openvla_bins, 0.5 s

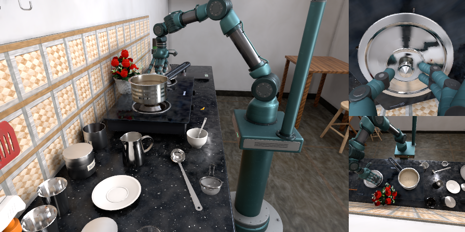R -78 -282 1446, -1 90 44, -47 39 -80, 42, tips 0 -31 144, 35 102 129, 12 29 146, -12 29 146, -35 101 130. Camera 545, 0 -90 -44

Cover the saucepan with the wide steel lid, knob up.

128 130 129 128 128 128 82 128 129 128 128 128 128 128 127 128 128 127 128 128 128 128
